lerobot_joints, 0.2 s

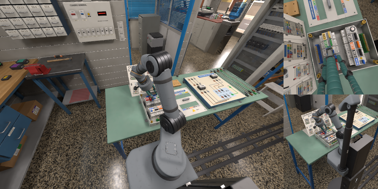R joints 29 -45 26 111 -50 66 81, 525 -123 117, 0 -46 -89, -89 -41 22, 44. Torso joints 763. Base. Camera 15 145 736, 65 -21 -73, -30 -95 0
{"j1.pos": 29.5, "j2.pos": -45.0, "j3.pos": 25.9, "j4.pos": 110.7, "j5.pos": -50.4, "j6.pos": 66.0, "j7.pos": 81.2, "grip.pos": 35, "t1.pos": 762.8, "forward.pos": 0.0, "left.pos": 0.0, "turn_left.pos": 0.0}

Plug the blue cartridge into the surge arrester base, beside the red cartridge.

{"j1.pos": 29.6, "j2.pos": -45.2, "j3.pos": 27.0, "j4.pos": 111.0, "j5.pos": -50.4, "j6.pos": 64.8, "j7.pos": 82.3, "grip.pos": 25, "t1.pos": 762.6, "forward.pos": 0.0, "left.pos": 0.0, "turn_left.pos": 0.0}
